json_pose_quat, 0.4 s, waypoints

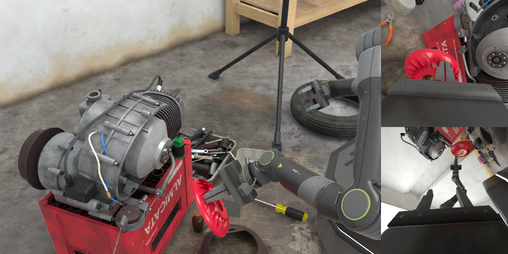R 456 -36 315, -21 95 23, -67 3 -74, 58. L 296 550 315, 56 57 -61, 71 6 70, 2. Camera -333 1043 1117, 67 -47 -58, -60 -80 -4
{"right": {"position": [0.456, -0.036, 0.315], "rotation": [0.701, -0.602, 0.150, 0.352], "gripper": 0.058}, "left": {"position": [0.296, 0.550, 0.315], "rotation": [0.065, 0.528, 0.724, 0.439], "gripper": 0.002}}

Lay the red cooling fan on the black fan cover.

{"right": {"position": [0.456, -0.037, 0.315]}, "left": {"position": [0.270, 0.542, 0.251], "rotation": [0.094, 0.406, 0.864, 0.282], "gripper": 0.000}}
